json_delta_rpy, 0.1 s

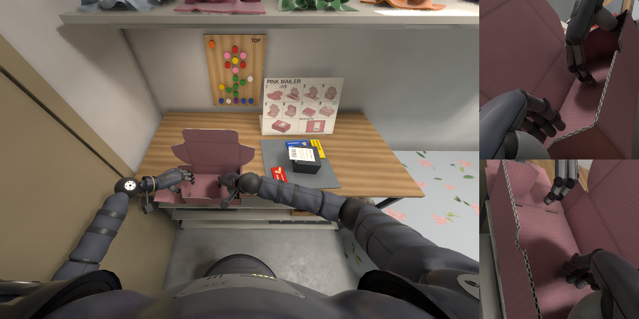R 441 52 797, 1 1 -100, 69 72 2, 83, tips 15 -2 124, 21 96 125, 4 96 126, -12 96 122, -28 97 106. L 458 233 818, 20 -27 -94, -55 76 -34, 42, tips 15 -18 124, 21 -75 125, 4 -75 125, -12 -76 122, -28 -77 109. Base. Head 0 53. Camera 123 0 1449, 61 0 -79, 0 -100 0

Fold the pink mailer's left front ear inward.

{"right": {"grip": 0.72}, "left": {"position": {"x": -0.2, "y": -10.9, "z": 0.2}, "rotation": {"roll": -0.2, "pitch": 0.0, "yaw": -3.9}, "grip": 0.42}}
